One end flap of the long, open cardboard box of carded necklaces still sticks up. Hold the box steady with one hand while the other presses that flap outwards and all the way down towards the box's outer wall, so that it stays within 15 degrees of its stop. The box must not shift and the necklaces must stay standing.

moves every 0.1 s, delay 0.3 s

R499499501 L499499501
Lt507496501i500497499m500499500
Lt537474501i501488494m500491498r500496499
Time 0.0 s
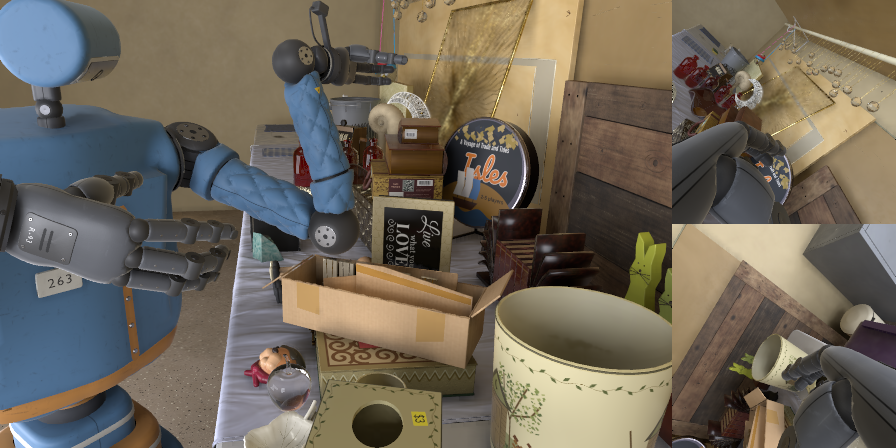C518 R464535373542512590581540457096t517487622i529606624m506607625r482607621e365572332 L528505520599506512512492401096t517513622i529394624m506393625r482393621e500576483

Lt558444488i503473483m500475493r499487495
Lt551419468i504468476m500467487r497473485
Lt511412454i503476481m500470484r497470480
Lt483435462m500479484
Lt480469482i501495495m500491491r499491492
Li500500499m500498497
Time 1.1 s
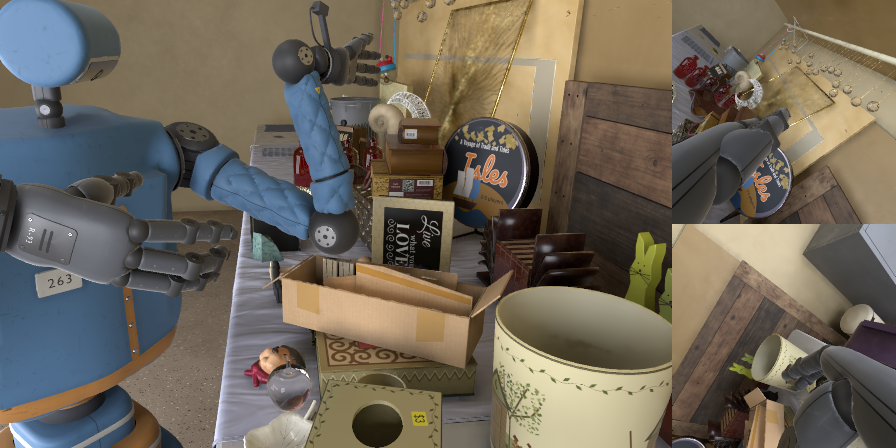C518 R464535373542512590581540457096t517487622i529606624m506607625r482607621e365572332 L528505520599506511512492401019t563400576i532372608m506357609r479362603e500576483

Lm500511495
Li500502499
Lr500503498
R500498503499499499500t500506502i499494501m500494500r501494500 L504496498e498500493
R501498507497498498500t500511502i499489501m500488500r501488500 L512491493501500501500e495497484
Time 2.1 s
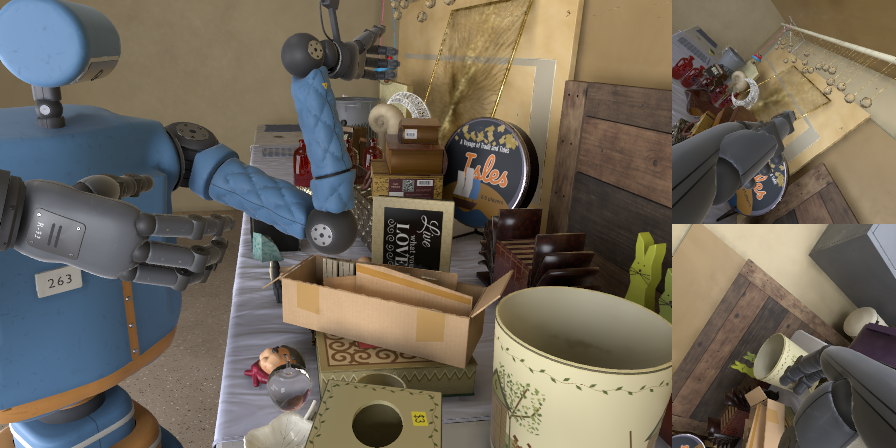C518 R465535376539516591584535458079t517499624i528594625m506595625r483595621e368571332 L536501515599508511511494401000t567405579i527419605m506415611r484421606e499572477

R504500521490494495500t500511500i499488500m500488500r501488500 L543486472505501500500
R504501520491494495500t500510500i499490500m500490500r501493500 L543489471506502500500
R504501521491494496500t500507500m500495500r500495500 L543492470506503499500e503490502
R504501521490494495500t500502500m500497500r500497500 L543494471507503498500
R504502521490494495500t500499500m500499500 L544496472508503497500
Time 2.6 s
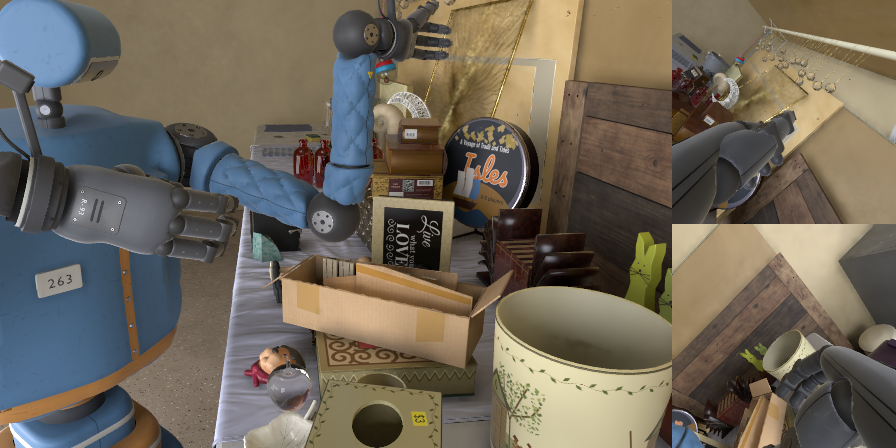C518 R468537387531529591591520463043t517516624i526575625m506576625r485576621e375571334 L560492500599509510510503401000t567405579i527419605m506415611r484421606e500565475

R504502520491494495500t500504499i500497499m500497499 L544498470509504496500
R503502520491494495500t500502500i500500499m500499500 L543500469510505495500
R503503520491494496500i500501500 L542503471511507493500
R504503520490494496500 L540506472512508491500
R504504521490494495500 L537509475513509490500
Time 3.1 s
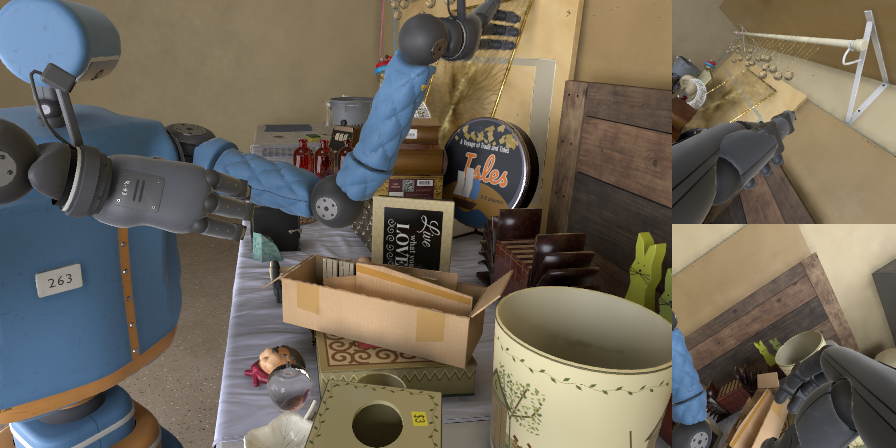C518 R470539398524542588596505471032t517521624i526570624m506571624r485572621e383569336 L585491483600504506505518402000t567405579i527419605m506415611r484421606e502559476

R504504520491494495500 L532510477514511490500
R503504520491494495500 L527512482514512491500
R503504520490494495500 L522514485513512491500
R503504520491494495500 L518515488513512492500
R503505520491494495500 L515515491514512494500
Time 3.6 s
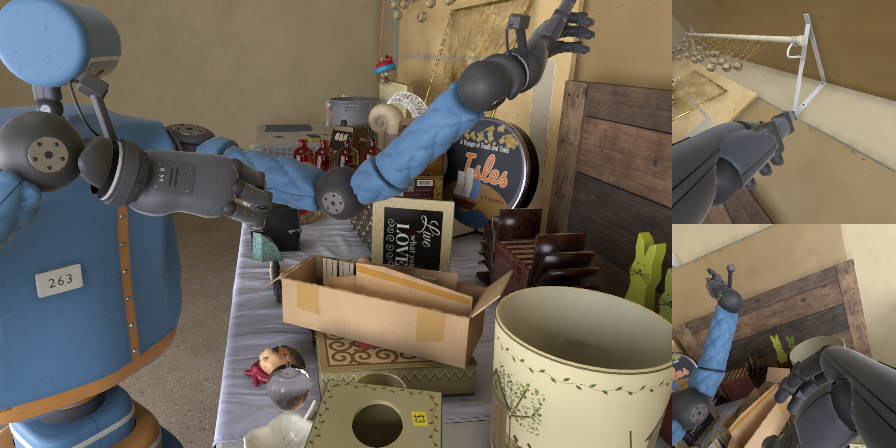C518 R473542409518556581598492483033t517522624i526572625m506571625r485572621e390567339 L607495468599489488494542409000t567405579i527419605m506415611r484421606e504559483

R503505520491494495500 L512516494514513495500
R503505519490494495500 L509517496513514496500
R503506519490494496500 L506517497513514497500e505503528
R503506519491494496500 L503517498513513498500
R503507519491494495500 L500517501513513500500
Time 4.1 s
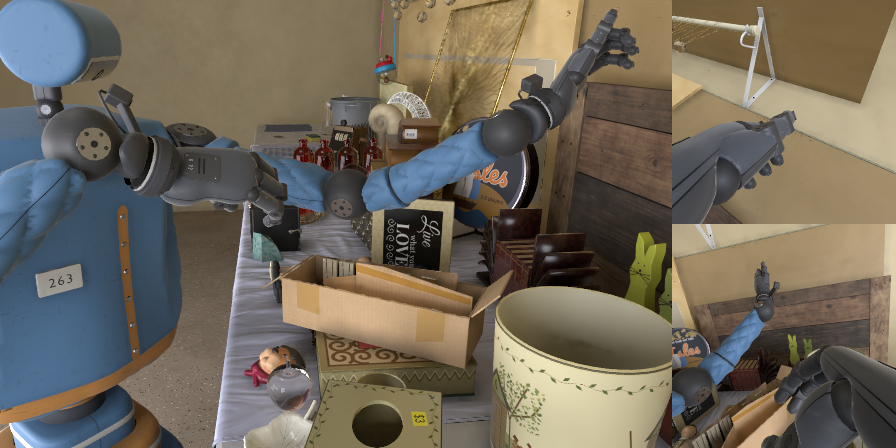C518 R475546420515568572598481497033t517522624i526572625m506571625r485572621e398565343 L617505462591484462481565426000t567405579i527419605m506415611r484421606e507563494

R502506519491494495500 L497516500514514502500
R502506519491494495500 L494517500514513503500
R503507519491494495500 L491516500514513504500
R502507518491494495500 L488516500514512505500
R502507518490494495500 L485516500513511506500e497504521
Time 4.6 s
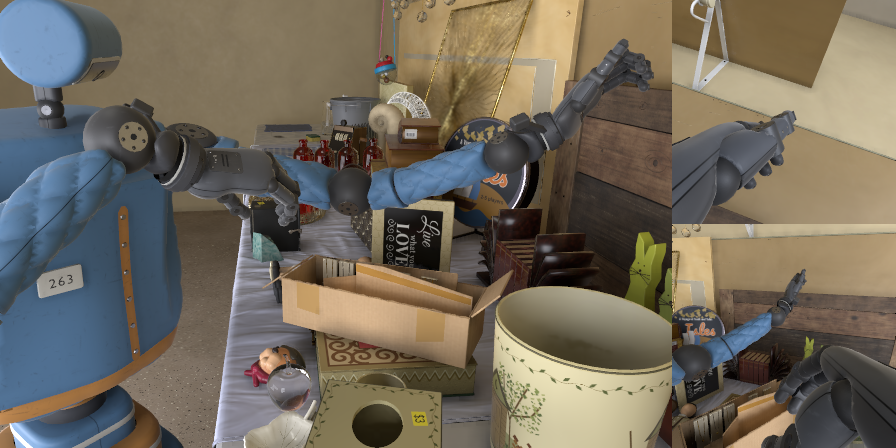C518 R477550430514579560595473513033t517522624i526572625m506571625r485572621e405562348 L618516460578497437465580452000t567405579i527419605m506415611r484421606e508565510

R502508518490494495500 L482516499513511508500e496504520
R502509518491494495500 L480517499514510509500e496501522
R502509518491494495500 L476517498514510509500
R502508518491494495500 L473518497514510509500
R502509518491494495500 L471519498515508509500
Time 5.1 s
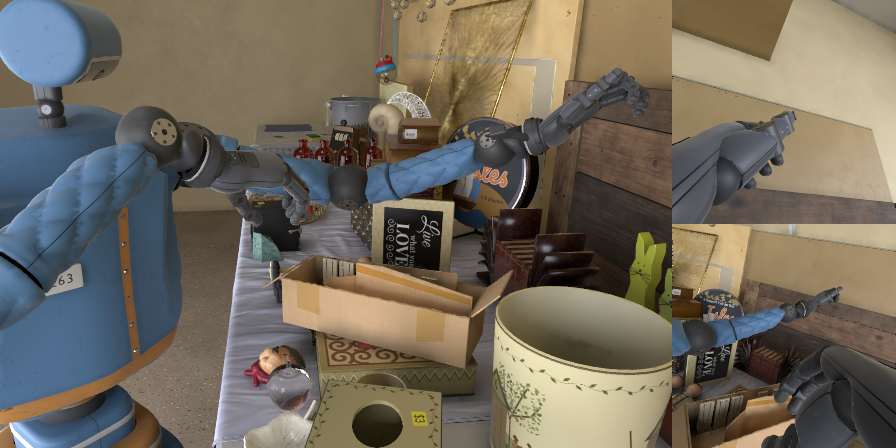C518 R479556440516587546590468529033t517522624i526572625m506571625r485572621e412559354 L612528460561524425447583483000t567405579i527419605m506415611r484421606e506566524

R502509518490494495500 L469520497515507510500
R501509518490494495500 L466522496515507510500
R501510517491494495500 L464524496515506510500
R502510517491494495500 L461526496515505510500
R502510517491494495500 L458526495515504510500
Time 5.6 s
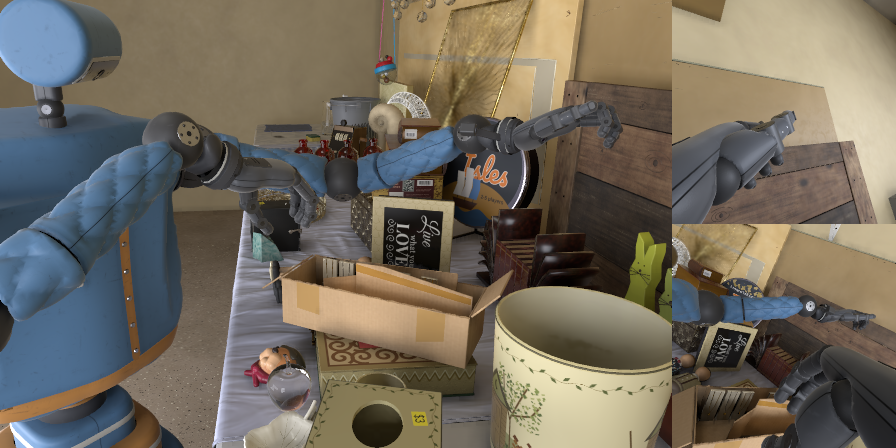C518 R481562450519593532583467546033t517522624i526572625m506571625r485572621e418556361 L597541458542555428432572514000t567405579i527419605m506415611r484421606e502564538

R501511517491494495500 L456527495515504510500
R501512516491494495500e508487511 L455528495515503509500
R502512516491494495500e507478510 L455528495514502508500
R501512516491494495500e507477512 L455528495513502508500
R501511514491495496500e506479511 L458525496512501507500
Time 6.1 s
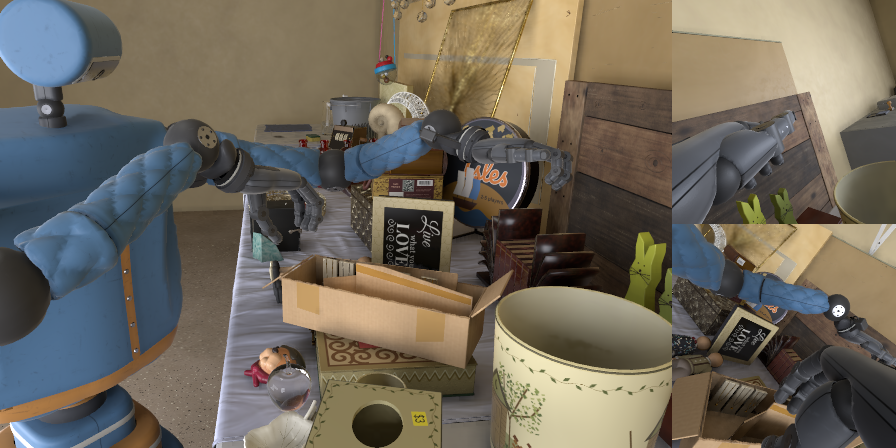C518 R483569459525595518573469561033t517522624i526572625m506571625r485572621e423552368 L575557456524579444422550538000t567405579i527419605m506415611r484421606e497562548

R501510512492496496500e505480511 L463522497510501506500
R500507509494496497500e503484508 L472517498508501504500
R499505506496497498500e502488507 L479512499506500503500
R499503503e501493504 L486506499503500502500
R499500502499499499500
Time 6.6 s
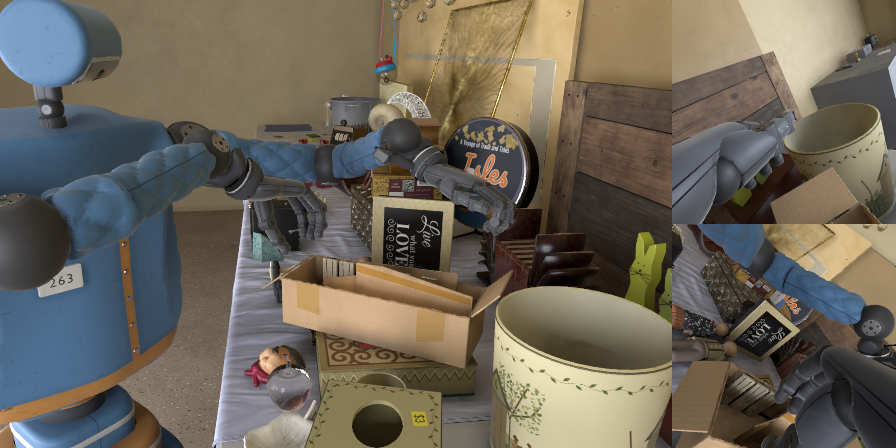C518 R485576466532595505564475572033t517522624i526572625m506571625r485572621e426540374 L553573455512592463418530548000t567405579i527419605m506415611r484421606e495561552

L498499500
R498498500
hold
hold
hold
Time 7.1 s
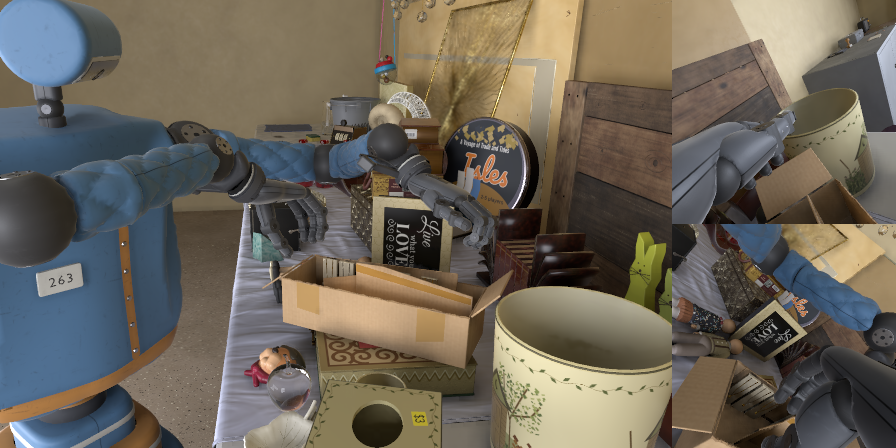C518 R485577467533594503562476575033t517522624i526572625m506571625r485572621e426538375 L548576455510594467417527549000t567405579i527419605m506415611r484421606e495561553

R497498500 L497497499
R497497500 L497496499
hold
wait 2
R500509499 L500500500
R501520498501501500500 L501502499
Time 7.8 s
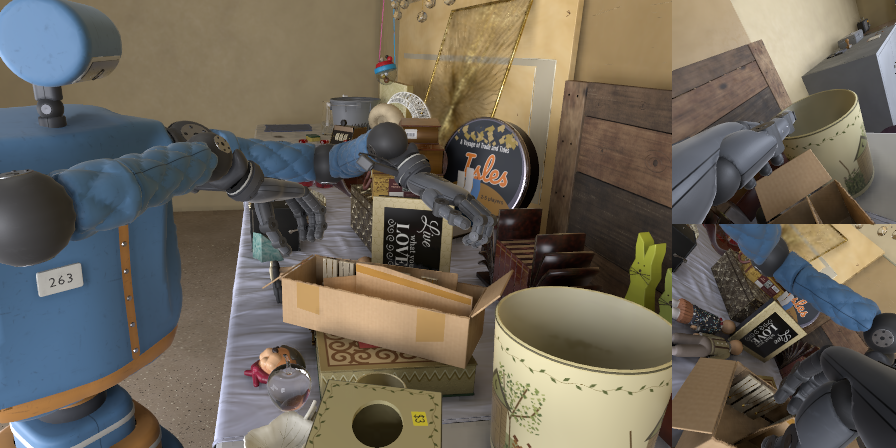C518 R485576467533594503562476575033t517522624i526572625m506571625r485572621e426537375 L548575455510594467417527549000t567405579i527419605m506415611r484421606e495561552

R502530497 L501504498
R502536498 L502505498
R500533499 L503506498501500500500
R499526500t500504500i500497500m500497500r500497500 L503506498
R499518500500501500500t500506500i500495500m500495500r500495500e500518501 L503506498
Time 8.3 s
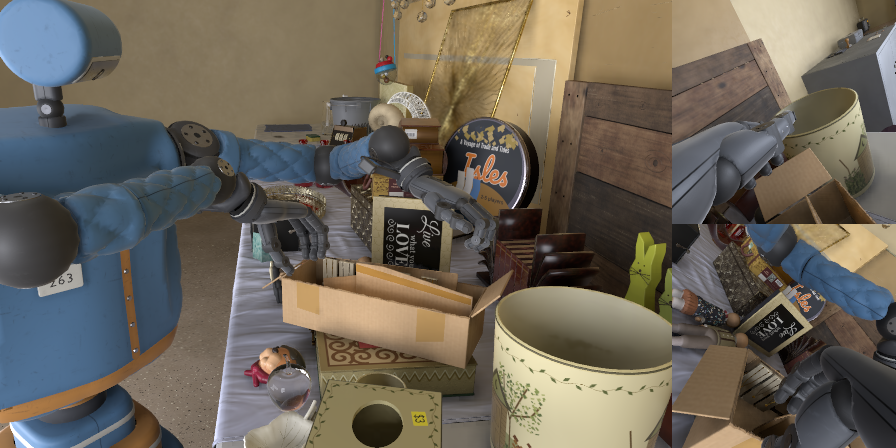C518 R486589466533594503563475574033t517522624i526572625m506571625r485572621e426546374 L549577454510594467417527549000t567405579i527419605m506415611r484421606e495562552

R498511500t500506500i500495500m500495500r500494500e500517501 L503507498
R498504500t500505500i500495500m500495500r500494500e499510500 L502507497
Rt500505500i500495500m500495500r500494500 L502506497500501499500
Rt500505500i500495500m500495500r501494500 L502506498
Rt500505500i500495500m500495500r501494500 L502507499
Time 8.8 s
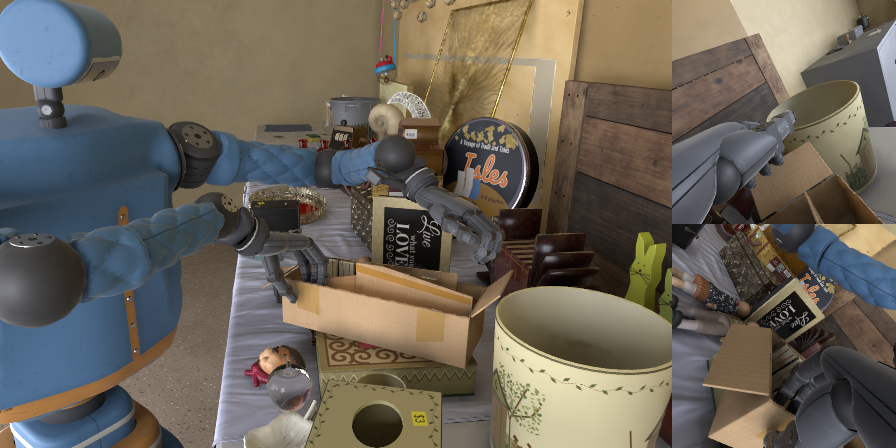C518 R486599467533594503563475573021t517528624i525566625m506566625r486566621e426554375 L552582453510594467417526550000t567405579i527419605m506415611r484421606e496564550

Rt500505500i499495500m500495500r500497500 L502506499
Rt500501500i499495500m500495500r500500499 L502505498
Ri499494500m500495500 L501503498
Ri499494500m500494500 L500501499
Ri499494500m500495500 L499500500
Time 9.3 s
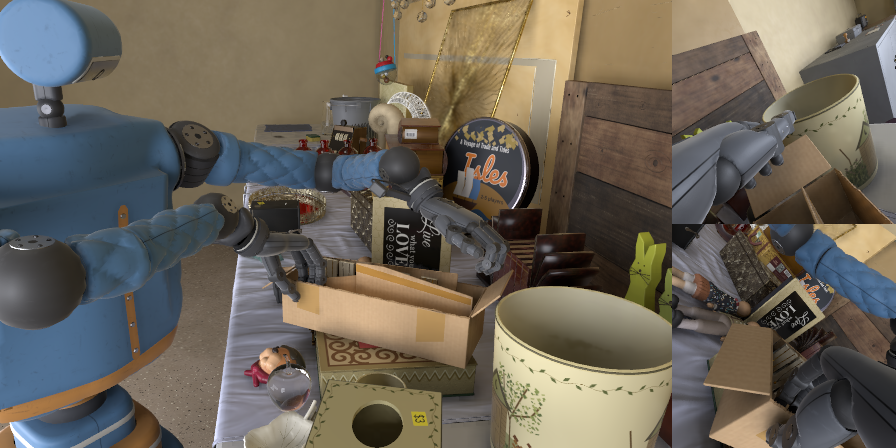C518 R486599467533594503563475573009t517533624i525559625m506558625r486561622e426554375 L554586452510594467418526550000t567405579i527419605m506415611r484421606e496565549

Rt500506498i500499499m500500499
Rt501511497i500498498m500500498
Rt501513496i500498497m500498497r500499500
Rt501511497 L499499499
Rt501509497m500495498r500497499 L503503497
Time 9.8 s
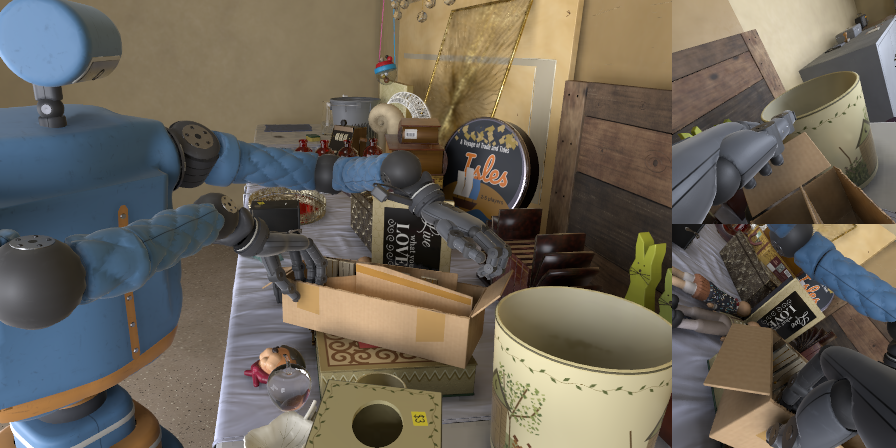C518 R486599467533594503563476573003t517535623i524552624m506556625r486562621e426554375 L554587452510594467418527550000t567405579i527419605m506415611r484421606e496566549

Rt501508498i500498500r500496499 L508507494500500501500
L511509494
L510509494501500501500
Rt502509497 L508509495502500502500
L506511496
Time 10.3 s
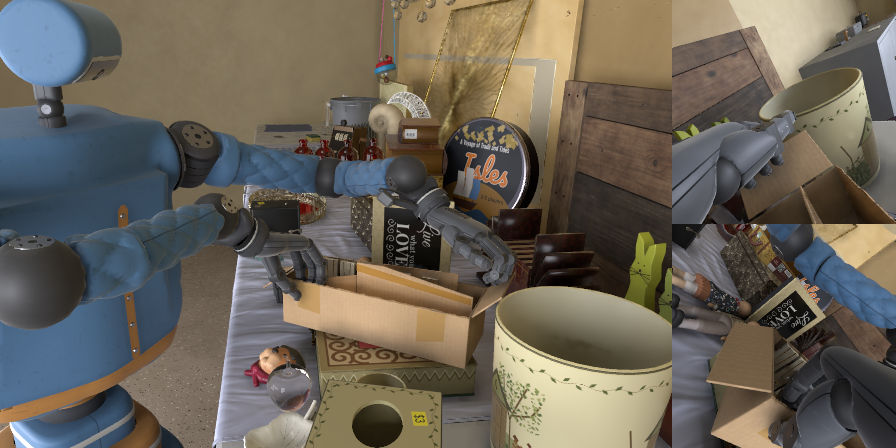C518 R486599466533594503563476574001t517536623i524551623m506556625r486562621e426554375 L558590450509594467418526551000t567405579i527419605m506415611r484421606e497568546

L503513498501501501500
L501514499501501502500
L498514500501500502500e501502497
L495514501501500502500
L495510502501500501500
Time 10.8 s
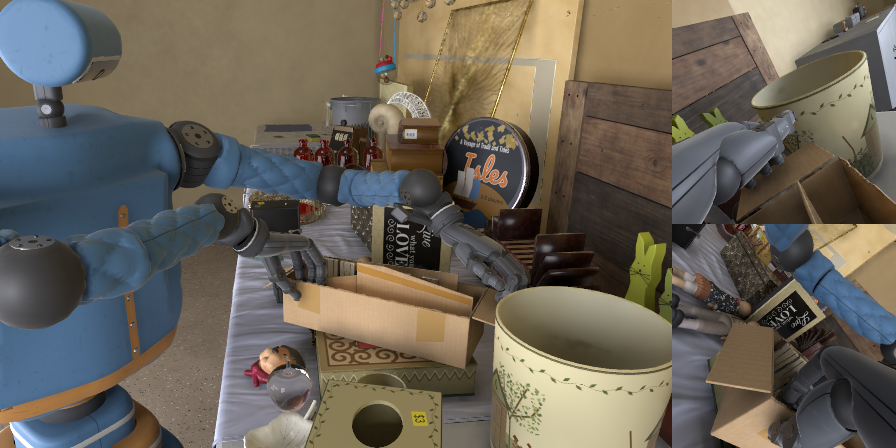C518 R486599467533594503563476574001t517536623i524551623m506556625r486562621e426554375 L561598448505595470417521552000t567405579i527419605m506415611r484421606e498571542

L496506502
L496502502
L496501501
hold
L498499500
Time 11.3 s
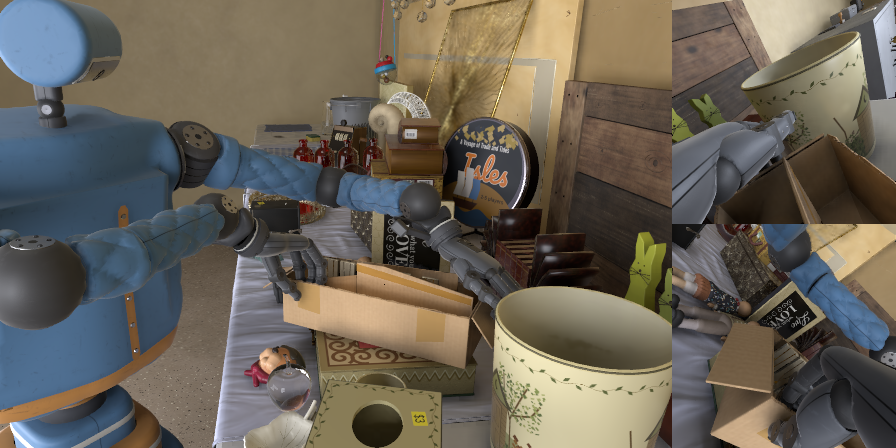C518 R486599467533594503563476574001t517536623i524551623m506556625r486562621e426554375 L559604449504596471417519552000t567405579i527419605m506415611r484421606e497571543

hold
hold
Rt501507498m500497498r500497499 L499493500
Rt500502500i500499500m500499500r500499500 L500486500
Rt500499500i500501500m500501500r500501500 L500479499499500499500
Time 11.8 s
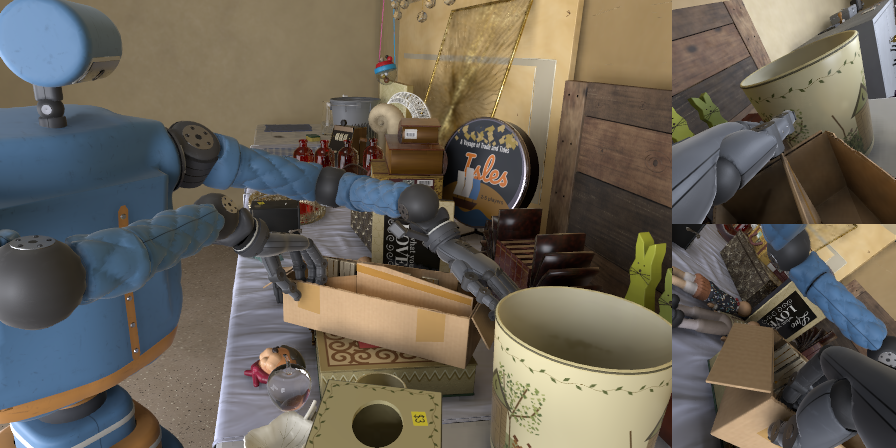C518 R486599467533594503563476574001t517536623i524551623m506556625r486562621e426554375 L559604449504596471417519552000t567405579i527419605m506415611r484421606e497572543

Rt500499500i500502500m500501500r500502500 L499474499499500498500
Rt500498500i500503500m500502500r500502500 L498470500
R499497500t500498500i500503500m500503500r500503500 L497467500499500498500
R498490499t500495500i501508501m500507500r500505500 L496467501
R497481499t500490500i501514501m500511500r499510500 L494467503499499499500
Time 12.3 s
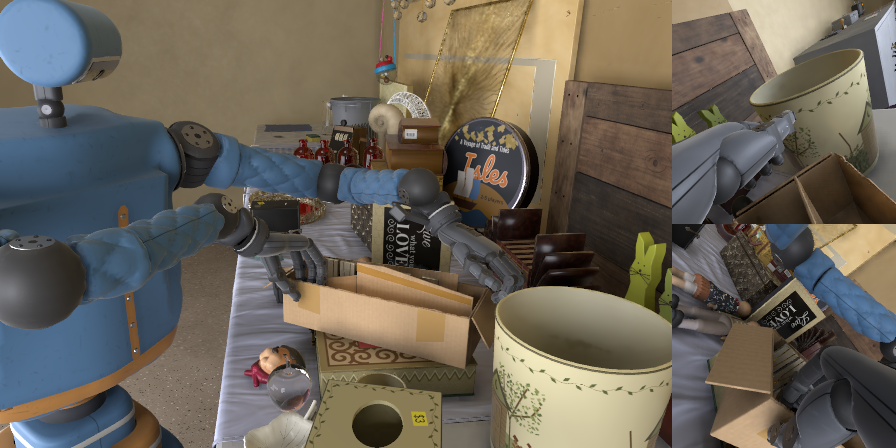C518 R486599467533594503563476573005t517534624i524553623m506557625r486564621e426554375 L559593449505595470417521552000t567405579i527419605m506415611r484421606e498569543

R496469498t500490500i501515501m500511500r499509500 L491467504499499498500
R493461496t501500500i500503501m500501500r500498500 L489468505499500498500
R490459494t500498500i500504501m500502500r500500499 L488469505499500499500
R487460492t500494500i501507500m500507500r500505499e492462491 L486471506499500499500
R484462490t500490500i501511500m500510500r499509500e488456489 L485475506499500499500
